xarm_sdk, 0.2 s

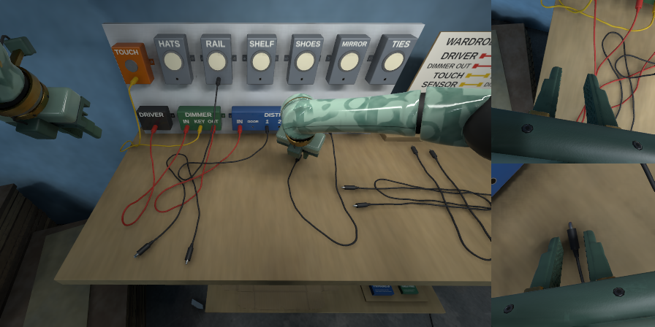R 638 -158 35, 44 -23 -87, -49 -87 -2, 26. L 510 316 205, 52 0 -86, 0 -100 0, 27. Base. Head 0 45. Camera 158 0 470, 71 0 -71, 0 -100 0
right.set_servo_cartesian([637.9, -158.2, 34.9, -178.6, -29.4, -30.3])
right.set_gripper_position(198)
left.set_servo_cartesian([509.9, 316.4, 205.2, -179.7, -31.1, -0.1])
left.set_gripper_position(210)
base.move(0.0, 0.0, 0.0)
head.move(0.1, 45.0)

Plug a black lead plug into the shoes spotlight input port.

right.set_servo_cartesian([636.3, -156.9, 30.0, -178.6, -29.4, -30.2])
right.set_gripper_position(202)
left.set_servo_cartesian([509.8, 316.3, 205.2, -179.7, -31.1, -0.1])
base.move(0.2, 0.0, 0.0)
